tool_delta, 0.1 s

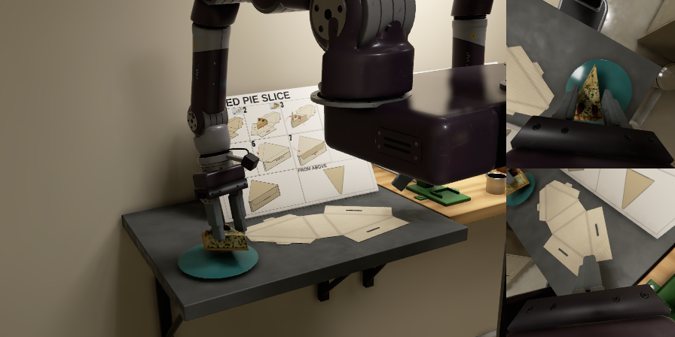R 312 446 1222, -61 79 2, 18 12 98, 0. L -68 457 1034, 14 97 -18, -76 -1 -65, 44. Base. Camera 522, -1 31 95, 100 5 0

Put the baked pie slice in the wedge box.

R499501500500500500501 L509450498505499482496 B500500500
